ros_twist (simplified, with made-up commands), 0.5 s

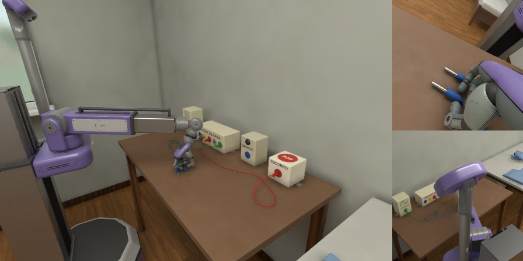R 560 -301 4, 12 -17 -98, -98 10 -14, 7, tips 17 30 104, 18 66 105, 6 36 86, -9 31 78, -18 32 70. Base. Camera 247 -1191 549, 37 86 -34, 91 -41 -5

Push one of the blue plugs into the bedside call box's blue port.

twist: {linear: {x: -0.001, y: -0.003, z: -0.014}, angular: {x: 0.00, y: 0.00, z: 0.02}}
gripper: {position: 0.000}
thumb: {thumb_x: 0.000, thumb_y: 0.004, thumb_z: 0.000}
index: {index_x: 0.003, index_y: -0.014, index_z: -0.003}
middle: {middle_x: 0.000, middle_y: 0.000, middle_z: 0.000}
ring: {ring_x: 0.000, ring_y: 0.000, ring_z: 0.000}
little: {little_x: 0.000, little_y: 0.000, little_z: 0.000}
cmd_vel: {linear: {x: 0.000, y: 0.000}, angular: {z: 0.000}}
